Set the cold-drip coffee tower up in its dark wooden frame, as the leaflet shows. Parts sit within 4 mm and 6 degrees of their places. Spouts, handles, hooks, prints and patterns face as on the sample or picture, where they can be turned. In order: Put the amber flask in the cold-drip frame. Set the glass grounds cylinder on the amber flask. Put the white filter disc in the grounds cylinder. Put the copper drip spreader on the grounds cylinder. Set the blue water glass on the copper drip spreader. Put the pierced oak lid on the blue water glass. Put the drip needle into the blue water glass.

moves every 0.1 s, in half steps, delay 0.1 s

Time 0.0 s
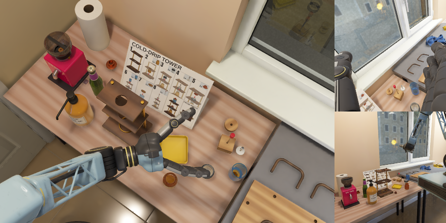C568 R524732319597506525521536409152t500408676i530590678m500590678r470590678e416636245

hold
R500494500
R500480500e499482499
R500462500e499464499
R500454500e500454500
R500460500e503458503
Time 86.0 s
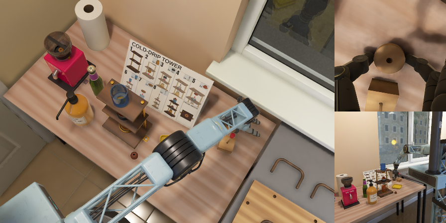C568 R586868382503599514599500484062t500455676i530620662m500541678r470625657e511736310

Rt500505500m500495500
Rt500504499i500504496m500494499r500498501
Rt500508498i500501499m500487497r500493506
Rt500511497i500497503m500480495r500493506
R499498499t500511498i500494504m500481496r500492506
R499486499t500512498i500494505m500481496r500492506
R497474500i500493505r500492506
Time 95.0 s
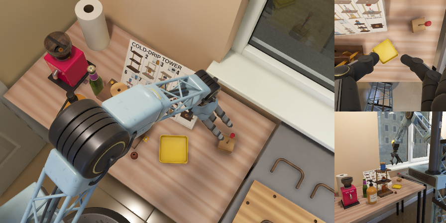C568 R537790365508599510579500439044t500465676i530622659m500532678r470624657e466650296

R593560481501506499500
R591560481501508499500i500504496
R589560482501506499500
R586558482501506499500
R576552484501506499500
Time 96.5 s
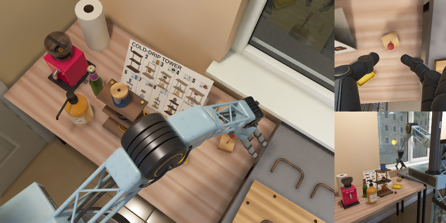C568 R577818357509599510573500432043t500465676i530622660m500532678r470623659e495679301

R506550506t500503500i500503497m500498500r500502498
R504550504t500504500i500503498m500494499r500502498
R504546504t500499501i500504496m500501501r500505496
R503538503t500502501m500497501
R503530503t500504501m500497501
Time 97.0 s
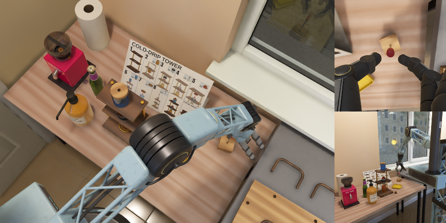C568 R578830358509599510573500432034t500469676i530623658m500527678r470622659e499687304

R503524503t500505500m500495500
R500522503t500506500m500494500
R500514503t500506500m500495500
Rt500506500m500495500
Rt500506500m500495500
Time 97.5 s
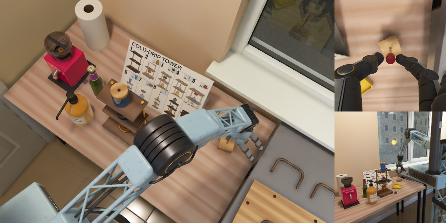C568 R578835359509599510573500432022t500475676i530625657m500521678r470625657e500690305

Rt500506500m500495500
Rt500502499m500498499
Rt500505498i500497502m500492497r500498502
Rt500509496i500494505m500485493r500494505
Rt500511495i500492506m500481492r500493506
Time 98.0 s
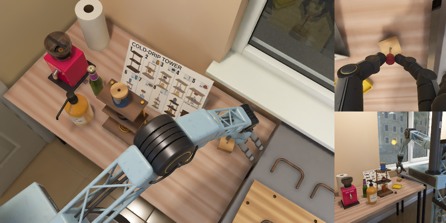C568 R578835359509599510573500432015t500479676i530623658m500518678r470624658e500690305

R500496500i500492506m500482493r500492506
R500480500t500511496i500492506r500492506
R500464500i500492505r500492506
R500450500i500492505r500492505
R499446499i500492505r500492505e489466486
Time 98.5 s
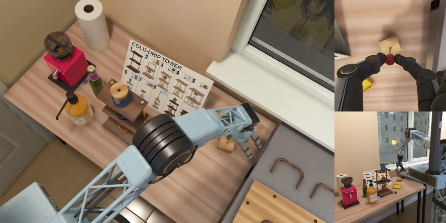C568 R578832359509599510573500432013t500480675i530612666m500517678r470613666e499688304

R499450499i500494504r500492505e490468487
R494458500i500494504r500492505e489472491
R482460504i500494504r500492504e482470496
R467454507500498500500i500493504r500495503
R450440510i500493504r500497501
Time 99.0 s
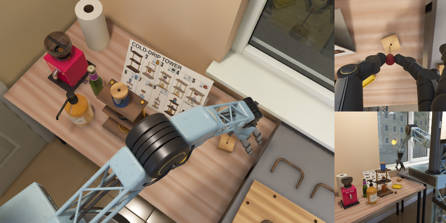C568 R576819359509599511573500432013t500480675i530602673m500517678r470600674e494677301

R436430509500496500500i500494503r500497501
R426422514
R421420514499496501500m500482493r500497501
R421418514499496501500
R419418512499496501500
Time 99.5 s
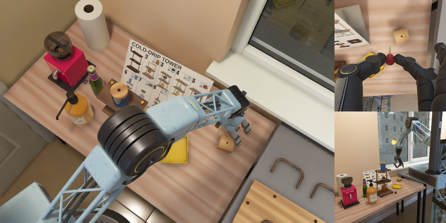C568 R558800362510599511575500434013t500480675i530595676m500517678r470595676e478659299

R418418514500496500500
R418420514500496500500
R418420514499496501500
R416420515499496501500
R418420516500494503500
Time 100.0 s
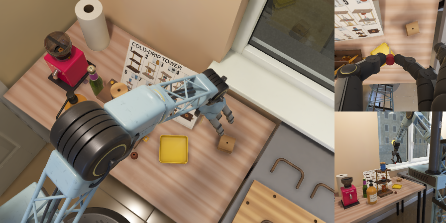C568 R537780366510599512578500437013t500480675i530595676m500517678r470595676e460644292

R416422515
R418422514499496501500
R416422515499496501500
R416420515500494500500
R416422515
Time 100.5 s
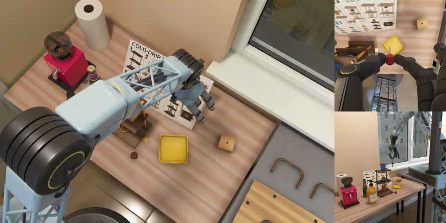C568 R516760370509599512580500440013t500480675i530595676m500517678r470595676e444633283

R415424514499494501500
R415424516500494503500
R414424515500494503500
R414426515501494501500
R411428515500492500500
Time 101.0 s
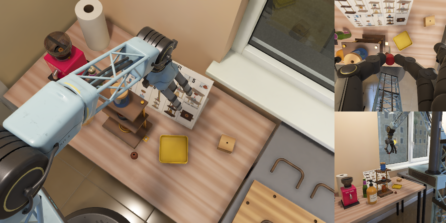C568 R494740373508599513583501444013t500480675i530595676m500517678r470595676e432626273

R411432515500492500500
R414440515499492501500
R419450515500490503500
R429468514501488501500
R438490511501488501500
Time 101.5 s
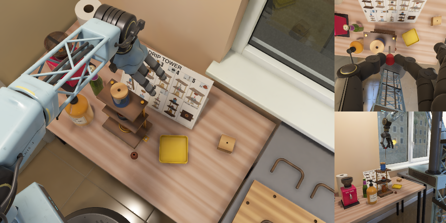C568 R472724377507599515587501450013t500480675i530595676m500517678r470595676e424623265

R443510508501488501500
R448520510501486501500
R462528507501490501500
R480528503501494501500
R494518500
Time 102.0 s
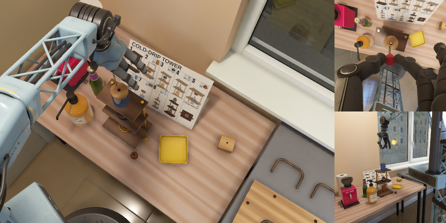C568 R459727379505599516591502459013t500480675i530595676m500517678r470595676e422623265

hold
hold
R500500500
R503502500
R508512503499500499500
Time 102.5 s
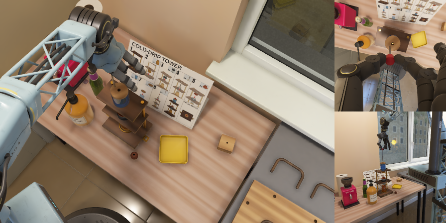C568 R459730379505598517592502460013t500480675i530595676m500517678r470595676e422623265

R516520504497500497500
R514526506
R508526503499500499500
R503524500
R500524500
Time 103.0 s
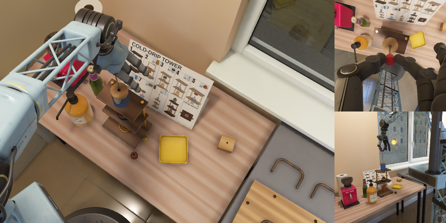C568 R461735380506599515592500460013t500480675i530595676m500517678r470595676e424624269

R500532500
R500542500
R500552497
R501560499
R500562500
